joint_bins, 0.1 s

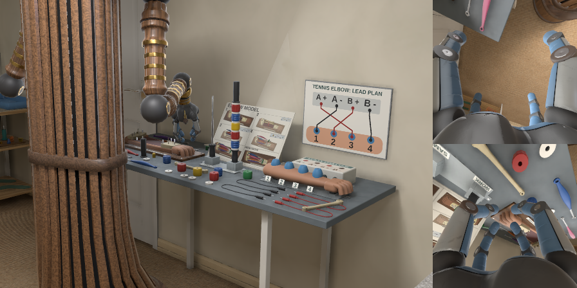R joints -22 -23 11 126 4 -82 -60, 453 -192 150, 34 7 -94, 28 95 17, 45, tips 0 -32 179, 32 0 179, 0 32 179, -32 0 179. L joints -68 -29 87 111 35 -102 42, 463 520 199, 9 -7 -99, -64 -77 -1, 195, tips 0 110 179, 110 0 179, 0 -110 179, -110 0 179. Torso joints 592. Base. Camera -1783 -1255 706, 90 37 -23, 38 -92 1

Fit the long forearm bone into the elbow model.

121 134 136 123 130 114 99 59 128 128 128 128 128 128 128 128 128 128 128 128 128 128 128 128 128 128 128 255 128 128 128 128 128 128 128 128 128 128 128 128 128 128 128 128
